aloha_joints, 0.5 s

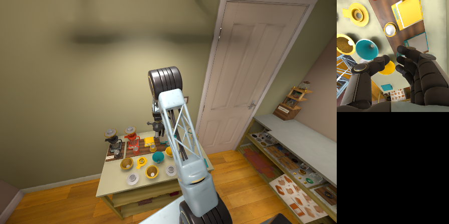R joints 2 38 -8 106 9 36 26, 704 -93 216, 1 1 -100, 74 -67 0, 17, tips 0 -20 174, 30 19 178, 0 20 178, -30 19 178. Torso joints 632. Base. Camera 18 163 1000, 73 -38 -58, -46 -89 0
[0.041, 0.666, -0.139, 1.848, 0.159, 0.629, 0.459, 0.11, 0.000, -0.020, 0.174, 0.030, 0.019, 0.178, 0.000, 0.020, 0.178, -0.030, 0.019, 0.178, 0.632, 0.000, 0.000, 0.000]

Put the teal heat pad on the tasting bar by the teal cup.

[0.240, 0.665, -0.098, 1.991, 0.132, 0.490, 0.207, 0.11, 0.000, -0.021, 0.176, 0.030, 0.019, 0.179, 0.000, 0.019, 0.179, -0.030, 0.020, 0.179, 0.632, 0.000, 0.000, 0.000]
